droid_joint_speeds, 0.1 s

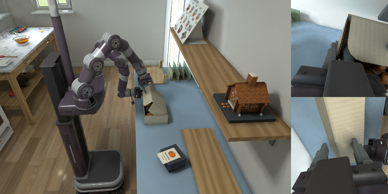R joints -34 34 5 106 143 -21 -21, 473 36 199, 37 -1 -93, -93 2 -37, 63. L joints -22 40 72 80 23 -97 6, 482 114 119, 100 1 -6, 2 -100 3, 20. Torso joints 813. Base. Camera 346 -1178 997, 6 81 -58, 100 -8 0

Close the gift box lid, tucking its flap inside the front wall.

[-0.01, -0.01, 0.01, 0.01, -0.02, 0.00, 0.03, 0.33, 0.10, -0.27, 0.14, 0.38, -0.34, -0.01, 0.00, 0.79, 0.000, 0.000, 0.000, 0.00]
